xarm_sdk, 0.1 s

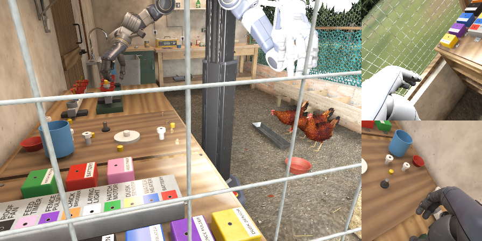R 475 -84 1025, 0 -1 -100, 100 5 0, 37, tips 15 21 124, 24 73 125, 6 73 125, -10 40 66, -21 39 59. L 322 552 1110, 0 0 -100, -77 -64 0, 96, tips 15 12 123, 21 -106 124, 4 -106 125, -13 -107 122, -28 -104 102. Base. Camera 953 811 1221, -64 -67 -38, -72 69 -2
right.set_servo_cartesian([475.0, -84.5, 1025.2, -179.9, 0.3, 92.9])
right.set_gripper_position(329)
right.move_thumb(14.7, 20.6, 124.2)
right.move_index(23.6, 72.6, 125.2)
right.move_middle(6.3, 72.9, 125.2)
right.move_ring(-9.5, 40.0, 65.5)
right.move_little(-21.1, 39.4, 59.0)
left.set_servo_cartesian([322.2, 551.7, 1109.7, 179.9, 0.1, -50.1])
left.set_gripper_position(850)
left.move_thumb(15.0, 12.0, 123.1)
left.move_index(21.1, -105.7, 124.2)
left.move_middle(4.0, -106.2, 125.3)
left.move_ring(-12.5, -106.9, 121.5)
left.move_little(-28.1, -104.4, 102.2)
base.move(0.0, 0.0, 0.0)

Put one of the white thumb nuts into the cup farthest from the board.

right.set_servo_cartesian([481.6, -15.2, 1015.8, -180.2, 0.0, 98.4])
right.set_gripper_position(331)
right.move_thumb(14.5, 20.5, 124.2)
right.move_index(23.5, 72.7, 125.0)
right.move_middle(6.3, 72.4, 125.7)
right.move_ring(-9.5, 39.9, 65.5)
right.move_little(-20.9, 39.5, 59.1)
left.set_servo_cartesian([322.1, 551.9, 1109.6, 179.9, 0.1, -50.1])
